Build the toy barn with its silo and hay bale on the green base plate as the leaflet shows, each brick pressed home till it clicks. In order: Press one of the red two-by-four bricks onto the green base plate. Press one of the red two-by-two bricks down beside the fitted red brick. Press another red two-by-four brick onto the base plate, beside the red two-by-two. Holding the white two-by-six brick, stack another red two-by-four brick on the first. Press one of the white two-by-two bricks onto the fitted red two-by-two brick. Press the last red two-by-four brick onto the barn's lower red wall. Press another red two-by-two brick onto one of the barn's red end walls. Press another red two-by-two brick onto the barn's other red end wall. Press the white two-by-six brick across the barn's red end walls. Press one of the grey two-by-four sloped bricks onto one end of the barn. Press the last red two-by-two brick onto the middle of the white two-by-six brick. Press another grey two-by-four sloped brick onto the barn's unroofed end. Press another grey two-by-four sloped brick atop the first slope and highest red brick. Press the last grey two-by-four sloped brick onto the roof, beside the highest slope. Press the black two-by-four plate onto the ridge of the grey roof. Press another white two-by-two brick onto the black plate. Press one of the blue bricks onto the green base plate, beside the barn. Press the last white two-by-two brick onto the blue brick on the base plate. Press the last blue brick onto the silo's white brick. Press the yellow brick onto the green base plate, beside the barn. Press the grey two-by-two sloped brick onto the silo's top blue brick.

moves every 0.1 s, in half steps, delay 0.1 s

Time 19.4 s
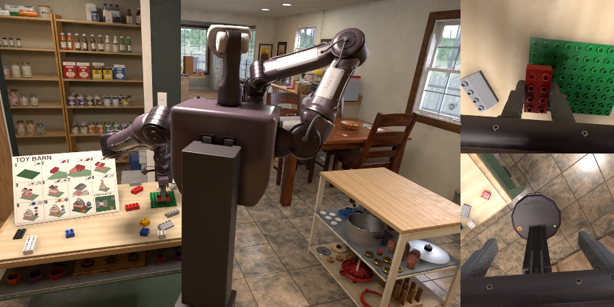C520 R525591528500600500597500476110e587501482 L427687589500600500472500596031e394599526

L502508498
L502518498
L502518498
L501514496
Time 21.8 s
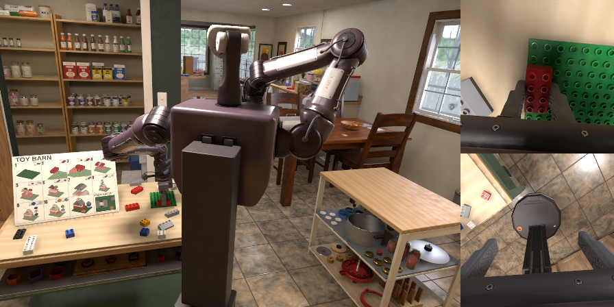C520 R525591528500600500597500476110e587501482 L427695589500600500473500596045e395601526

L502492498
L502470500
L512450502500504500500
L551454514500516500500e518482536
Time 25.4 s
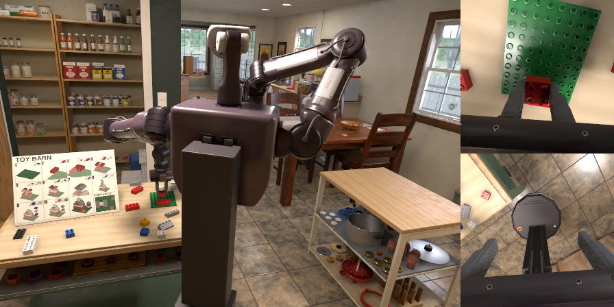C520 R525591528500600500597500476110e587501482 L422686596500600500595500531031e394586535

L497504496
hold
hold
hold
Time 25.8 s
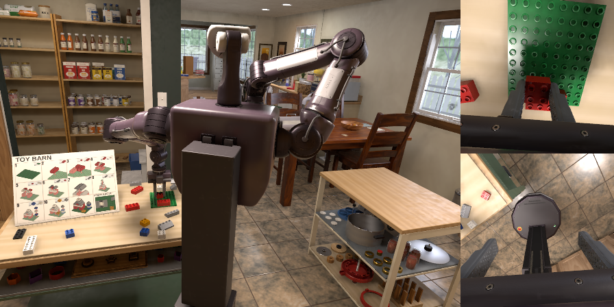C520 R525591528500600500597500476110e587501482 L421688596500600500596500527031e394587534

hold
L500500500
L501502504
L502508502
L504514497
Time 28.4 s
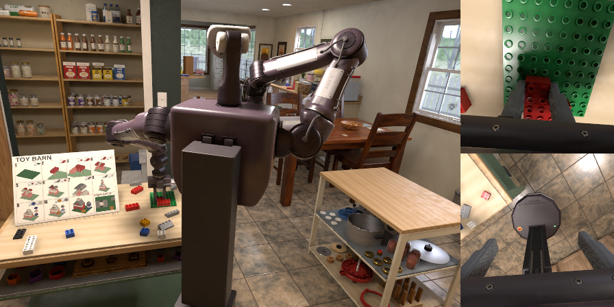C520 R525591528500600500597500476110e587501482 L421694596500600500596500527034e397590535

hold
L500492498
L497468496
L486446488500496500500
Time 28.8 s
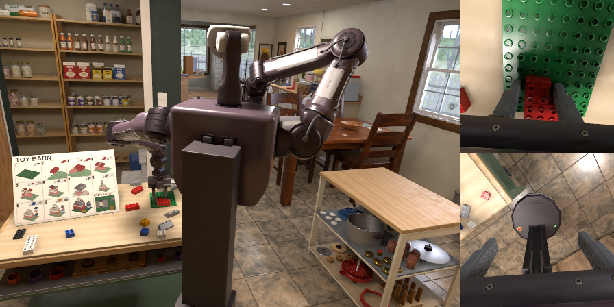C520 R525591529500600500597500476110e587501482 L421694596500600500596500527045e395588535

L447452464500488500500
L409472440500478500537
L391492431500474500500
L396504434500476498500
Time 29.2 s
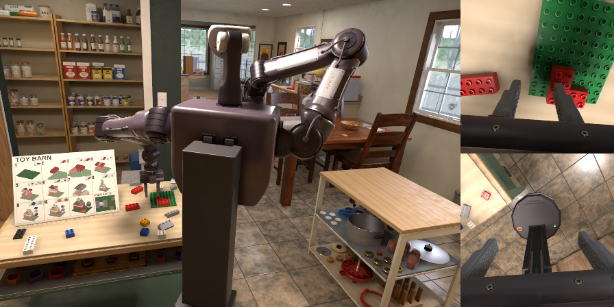C520 R525591528500600500597500476110e587501482 L406685587500600500592500539045e384580523

L423516450500482500500
L454520469500488500500
L481514485500494500500
hold
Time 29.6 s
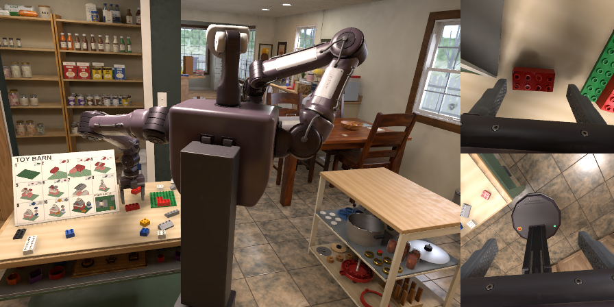C520 R525591528500600500597500476110e587501482 L391689578500600500587500550082e381578517

hold
L499496496
hold
hold
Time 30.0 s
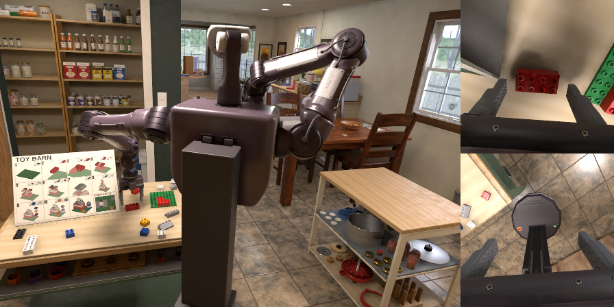C520 R525591528500600500597500476110e587501482 L391689578500600500587500550082e381577517

L502514498
L504528497
L504530497
L502522500500500500460
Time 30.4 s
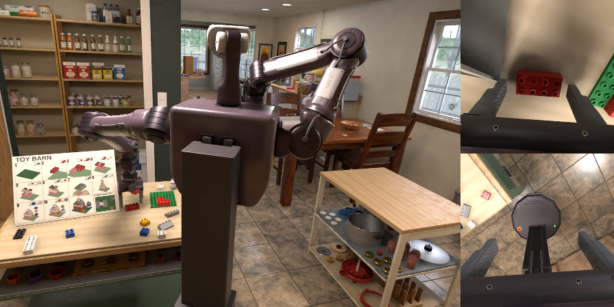C520 R525591528500600500597500476110e587501482 L391693578500600500587500550082e382580518

L502512498500500500460
L501502496500500502460
hold
L502498498500500500460
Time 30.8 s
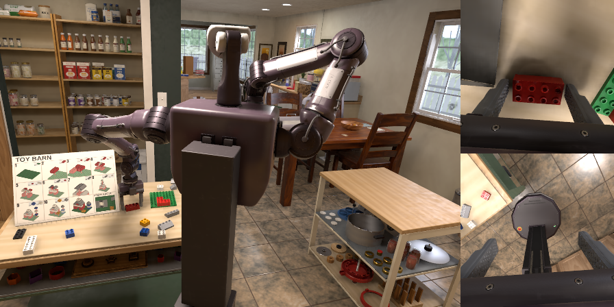C520 R525591528500600500597500476110e587501482 L391696578500600500587500550063e382581519

L502498498500500500490
L502494498502500500490
L502474500502500500490
L509452505500502500500
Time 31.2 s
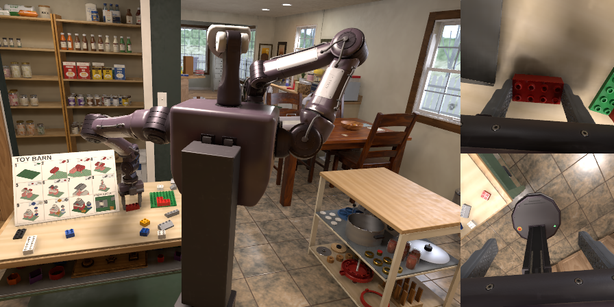C520 R525591528500600500597500476110e587501482 L391695578500600500587500550063e382580518

L539450528500508500500
L568460556500514500500e526512544
L585474571498518500500
L590484578498520500500
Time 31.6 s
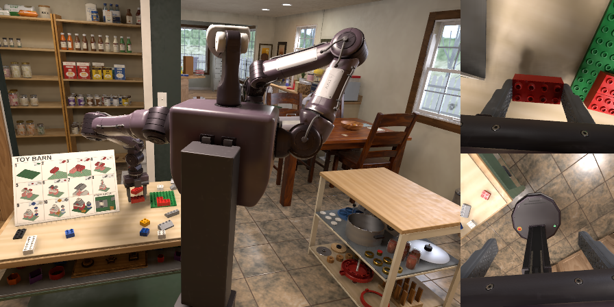C520 R525591528500600500597500476110e587501482 L401686586500600500590499543063e386581526

L589496574500520502500
L582500566502520502500
L560506545502514500500
L537512526500508500500
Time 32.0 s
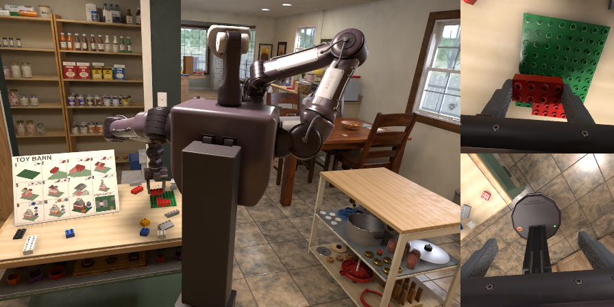C520 R525592529500600500597500476110e587501482 L420685603500600500596500529063e399587539

L516510510
hold
L502500498502500500500
L502498498
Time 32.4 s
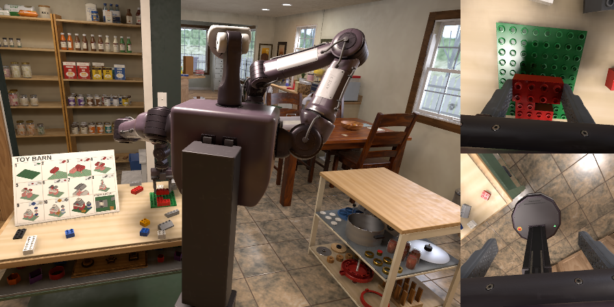C520 R525591528500600500597500476110e587501482 L422687605500600500596500527063e402588541

L501500496
L501508496
L501518496
L503518495
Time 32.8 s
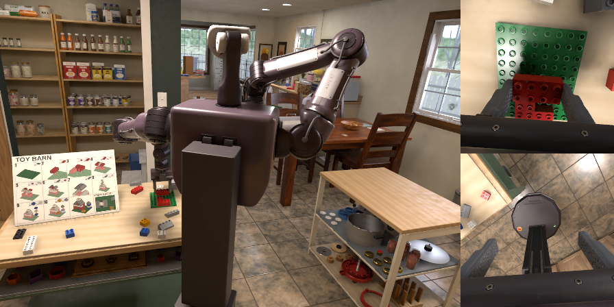C520 R525591528500600500597500476110e587501482 L422689605500600500596500527063e402589541

L503514495
L501508496
L501506496
hold
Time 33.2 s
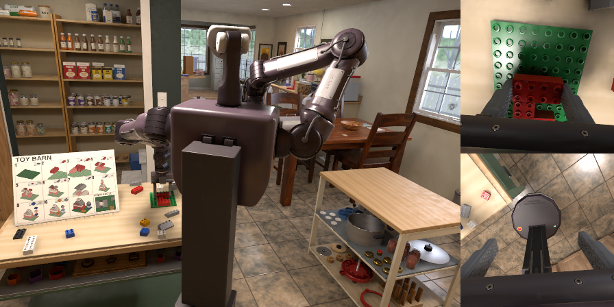C520 R525591528500600500597500476110e587501482 L423692605500600500596500527063e403590541

L502502498
L502504498
L501504496
L501510496
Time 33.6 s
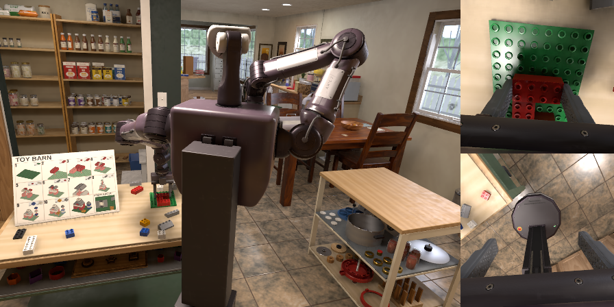C520 R525591528500600500597500476110e587501482 L423693605500600500596500527063e403591541

L501516496
L501524496
L501530496
L501530496
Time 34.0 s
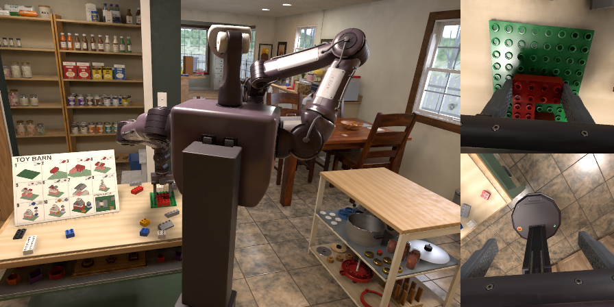C520 R525591528500600500597500476110e587501482 L423693605500600500596500527063e405591542

hold
hold
L499518496
L499504496
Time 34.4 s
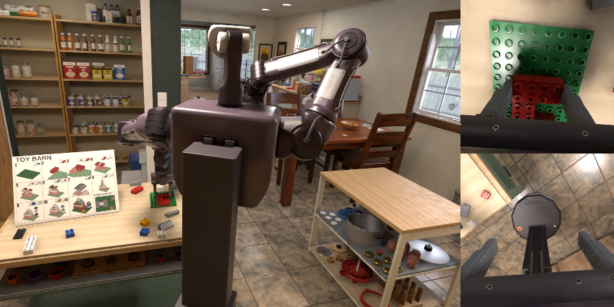C520 R526592528500600500597500476110e587501482 L423693605500600501596500527063e404591542

L501492496
L501482496
L501480494
hold
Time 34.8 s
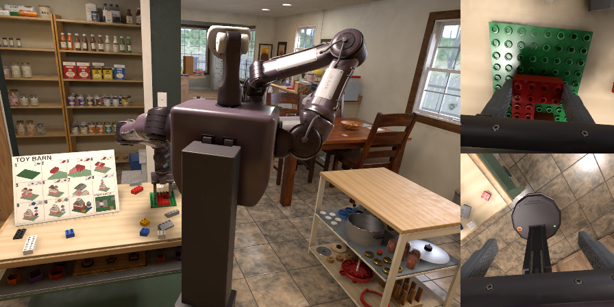C520 R525592529500600500597500476110e587501482 L423692605500600500596500527063e402590541

hold
hold
L502500500
hold
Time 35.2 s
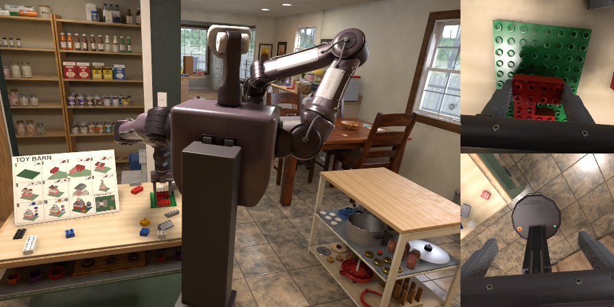C520 R525591528500600500597500476110e587501482 L423691605500600500596500527063e402590541

L502500498
L501504496
L501506494
L501506496
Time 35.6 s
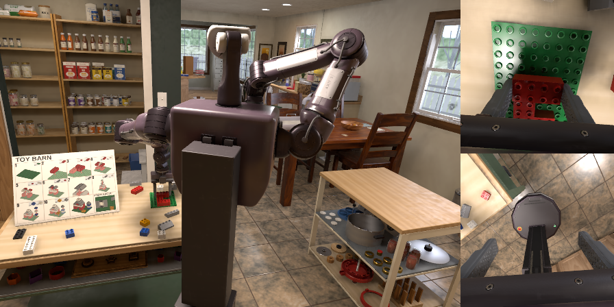C520 R525591528500600500597500476110e587501482 L423692605500600500596500527063e403590541

L502504498
L502502498
L502502498
L502504498
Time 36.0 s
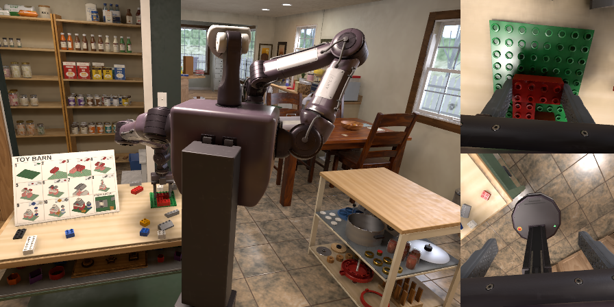C520 R525591528500600500597500476110e587501482 L423693605500600500596500527063e403591541

L501506496
L501512496
L501518496
L501526496
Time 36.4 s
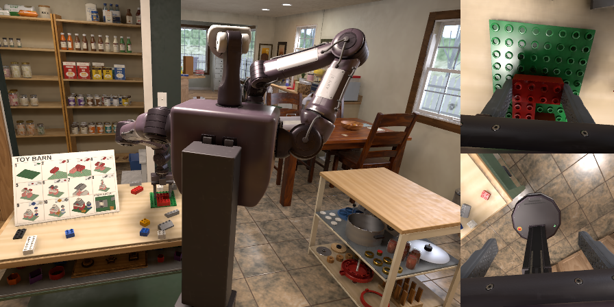C520 R525591528500600500597500476110e587501482 L423694605500600501596500527063e404591541

L501528496
hold
hold
L499512496
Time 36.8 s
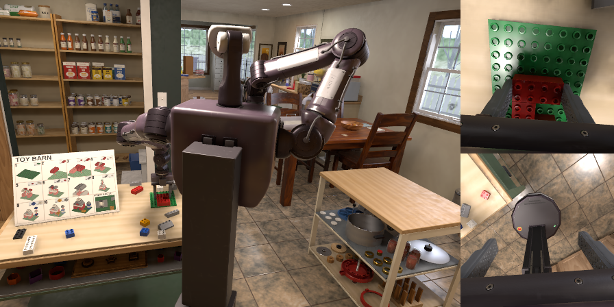C520 R525591528500600500597500476110e587501482 L423695605500600501596500527063e405592542

L499502496498500500514
L501500496
hold
hold
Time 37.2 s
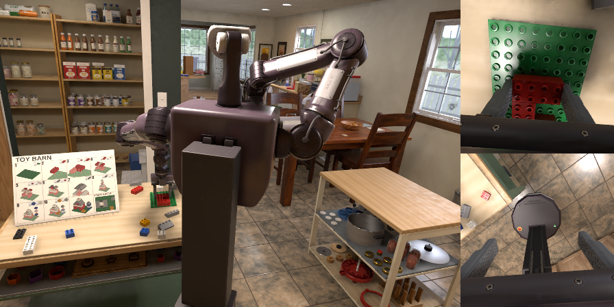C520 R525592529500600500597500476110e587501482 L423695605500600500596500527070e404591541

L501500494500500500500
hold
L501494496
L502470498
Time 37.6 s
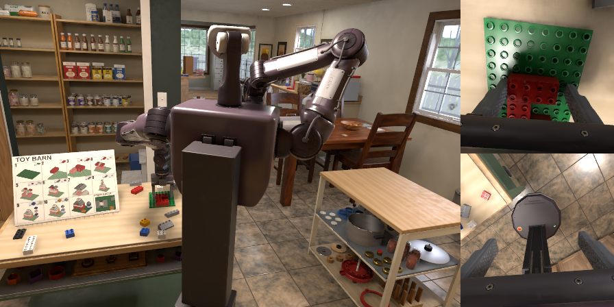C520 R525591528500600500597500476110e587501482 L423695605500600500596500527077e404591541

L499442494500496500474
L482420477500482500500
L463412458500466500500
L436438433500446500500
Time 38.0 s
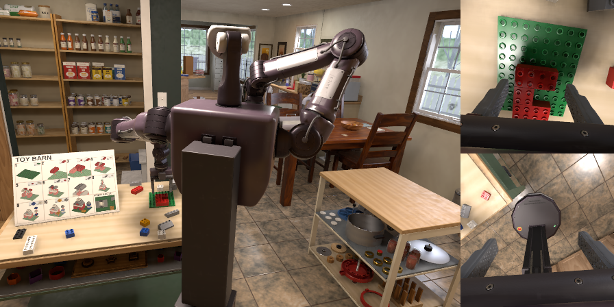C520 R525592529500600500597500476110e587501482 L420681602500600500593500536068e394584535

L419472416500430498500
L414494409500424498500
L414504409498422500500
L414510409498422500500
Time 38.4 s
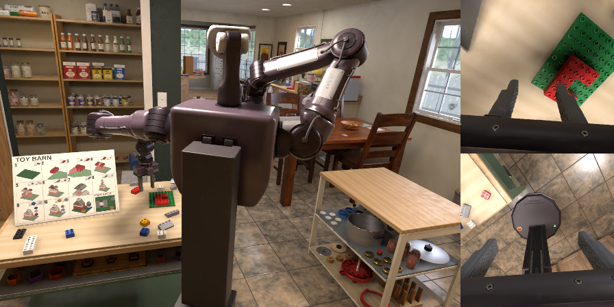C520 R525591528500600500597500476110e587501482 L402676584500600501562500579051e380576517

L416510410500424498500
L414508409500422500500
L414508407500422500500
L414508409500422500500
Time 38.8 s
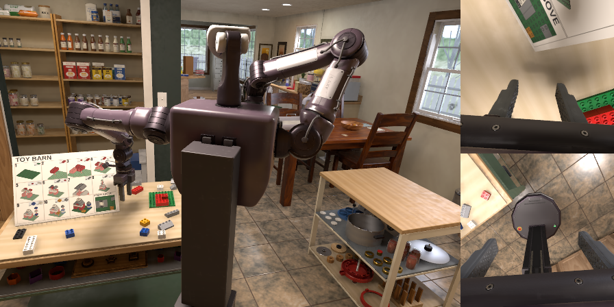C520 R525591528500600500597500476110e587501482 L383678564500600500506500600051e375563502

L414508409500424500500e494462454
L414508409500422500500e497468456
L414508411500422498500e498476466
L414508409500424498500e500484474
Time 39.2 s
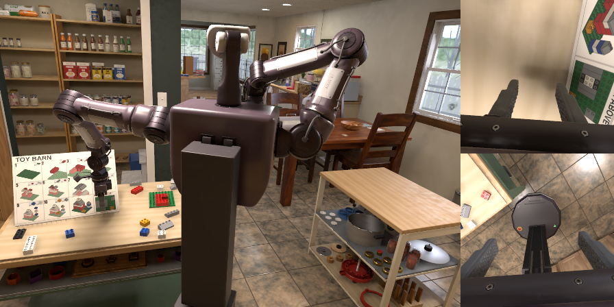C520 R525591528500600500597500476110e587501482 L363681544500600500448500585051e374555493

L414508411500424500500e500490476
L414508409500422502500
L414508409500422502500
L414508409500422500500
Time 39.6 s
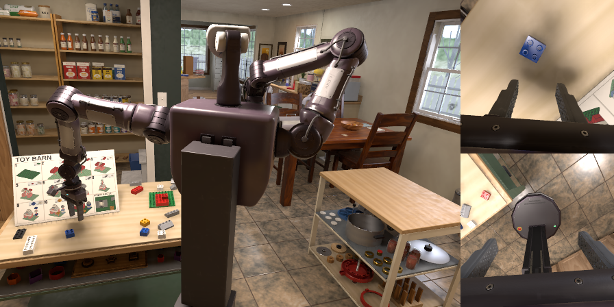C520 R525591528500600500597500476110e587501482 L343683524500600500409500541051e374553487

L414508409500424500500
L417510412500426500500
L424514419500430500500
L446516442500450500500
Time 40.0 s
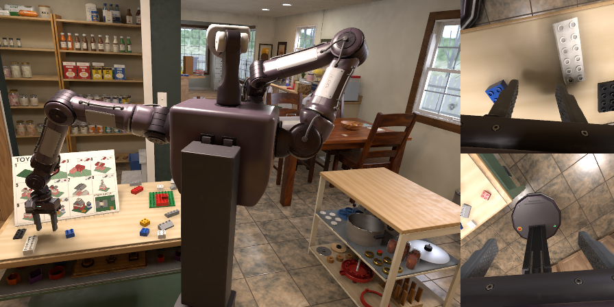C520 R525591528500600500597500476110e587501482 L324686504501600500401501484051e373559486

L467516469501472504500e498528525
L483514481500484502500e504516546
L498506486e502512536
L505500493500498500500
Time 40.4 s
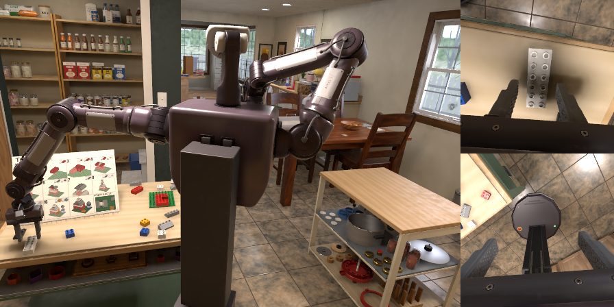C520 R525591528500600500597500476110e587501482 L317689498500600500407500464051e373563493

hold
hold
hold
L496504503500500502500e506518534
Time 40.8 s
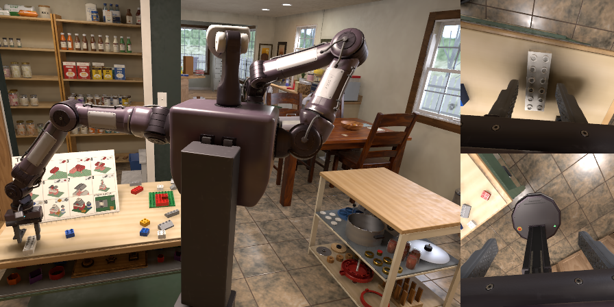C520 R525591528500600500597500476110e587501482 L317689497500600500407500463051e373563492

L498514502e507532556
L506520499e508542547
L504520499500500500500e509546533
L506518497500500500460e506546523
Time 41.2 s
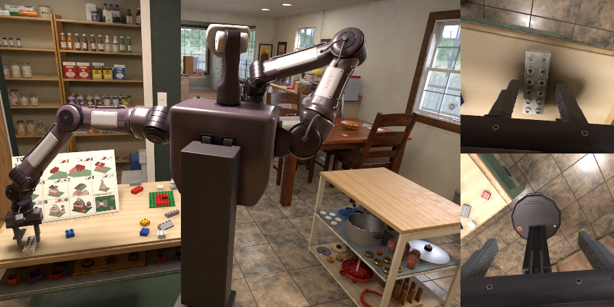C520 R525592529500600500597500476110e587501482 L317693498499600500407499463051e375571502

L507512495500500498460e506532511
L506502497502500500460e503514504
hold
L504496499500500500500
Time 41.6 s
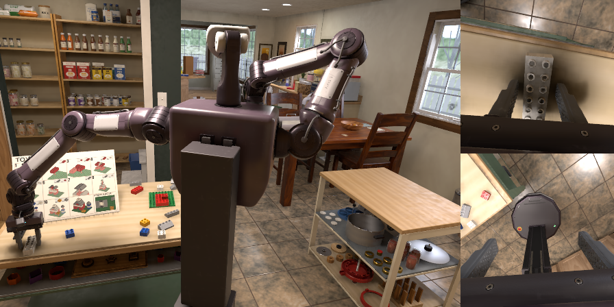C520 R525591528500600500597500476110e588501482 L317696498500600500407500463047e376575504

L504498499500500500460
L502496500500500500500
hold
L502494498
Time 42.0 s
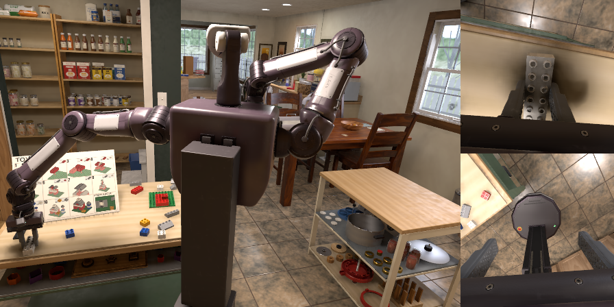C520 R525591528500600500597500476110e587501482 L317696498500600500407500463031e376575504

L500478498500500502500
L504458499
Re498500502 L528456510e491418455
L550462522500500498500
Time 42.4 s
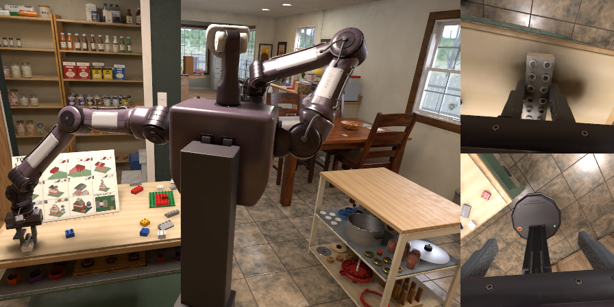C520 R525591528500600500597500476110e588501482 L317690498499600501407500463031e374562497

L556466533
L566474546
L575482547
L563490538
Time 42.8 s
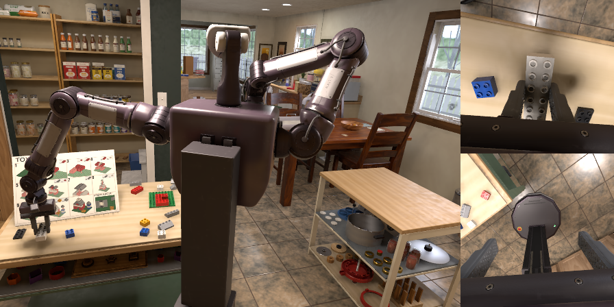C520 R525591528500600500597500476110e587501482 L331684507500600500407500463031e375550492

L542494523
L522496511
hold
L502498498
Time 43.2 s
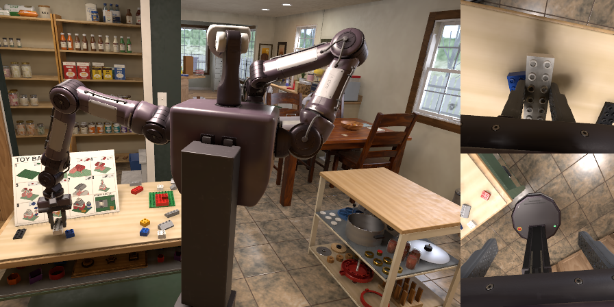C520 R525591528500600500597500476110e587501482 L339683512500600500407500463031e376548492

hold
hold
B501498502
B503495506
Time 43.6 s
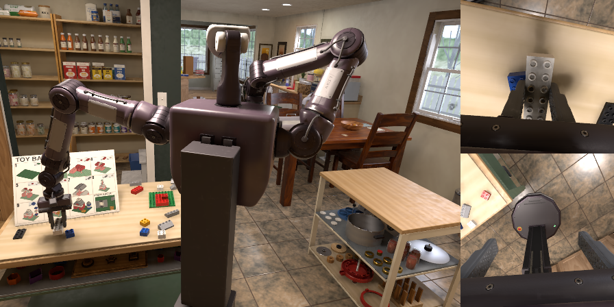C520 R525591528500600500597500476110e588501482 L339683512500600500407500463031e376548492

B505492510
B506488515
B508485519
B511482523
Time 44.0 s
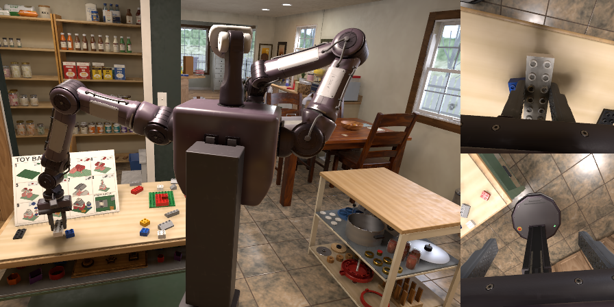C520 R527591531500600500598500480110e592501488 L341683507500600500409500459031e380548488

B513478526
B515475531
B516473535
B518470538
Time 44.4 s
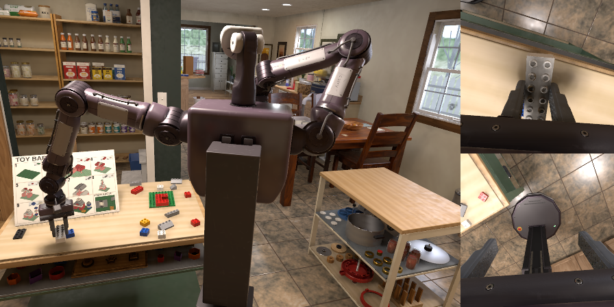C520 R531591536500600500599500489110e601501500 L349683497500600500413500452031e389548480

B520467542
B522464546
B524461549
B525459552
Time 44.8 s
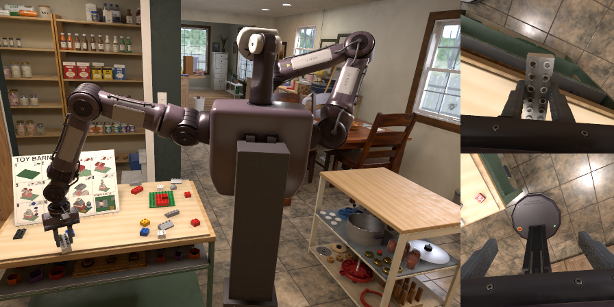C520 R537591546500600500600500502110e611501520 L362683482500600500420500440031e405548471

B527457555
B529454558
B530452562
B531450564
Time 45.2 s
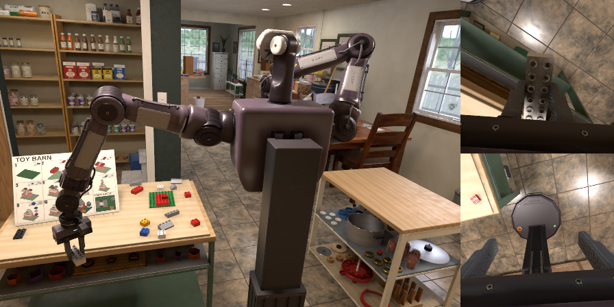C520 R543591559500600500598500520110e620501548 L381683465500600500432500427031e426548462

B533448566
B534446569
B535445571
B537444573
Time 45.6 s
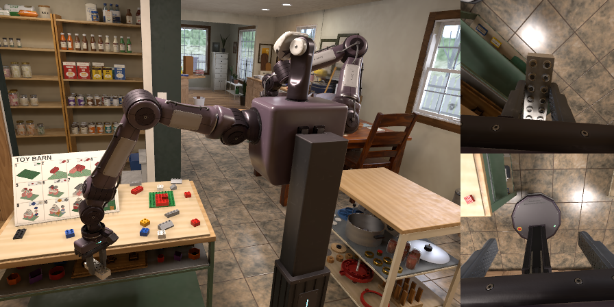C520 R546591576500600500592500540110e624501582 L408683450500600500448500414031e453548457

B538443574
B538441576
B538440576
B539440578
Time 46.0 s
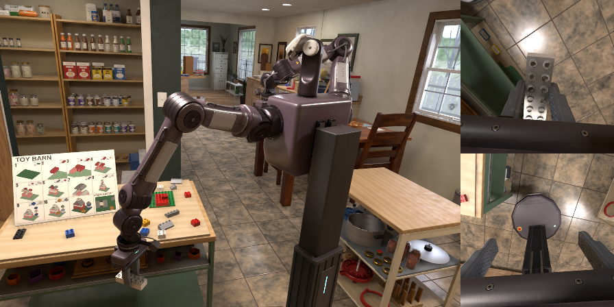C520 R545591596500600500580500560110e620501619 L440683441500600500470500405031e483548458

B540439579
B540439580
B540439580
B541438580
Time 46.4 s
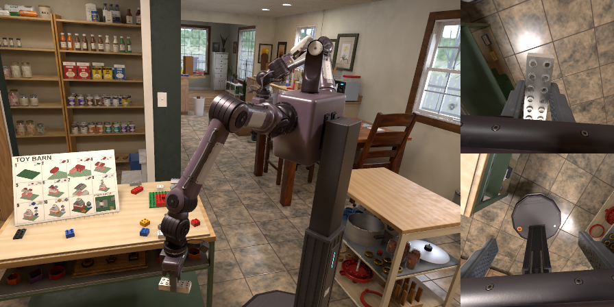C520 R540591615500600500563500578110e606501656 L476683440500600500494500400031e513548466

B541438580
B540438580
B540439579
B539440578
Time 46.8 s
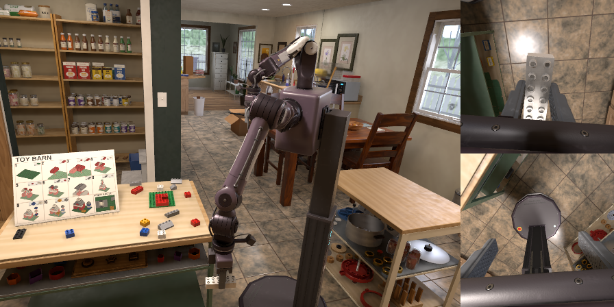C520 R530591633500600500541500591110e583501689 L511683447500600500519500402031e540548482

B539440577
B538441576
B538442575
B537443573
